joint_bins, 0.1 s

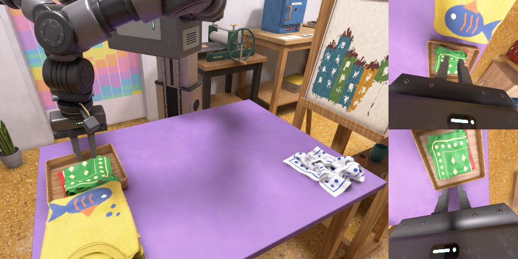R joints 101 -1 -111 104 -62 -4 -43, 466 24 966, 14 12 -98, 84 -55 5, 22. L joints 102 23 -117 91 -62 12 35, 570 188 967, 1 -9 -100, 84 -53 6, 22. Torso joints 791. Base. Camera 850 668 1335, -73 -44 -52, -51 86 0

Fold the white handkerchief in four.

128 128 128 128 128 128 128 52 128 128 128 128 128 128 128 50 128 128 128 130
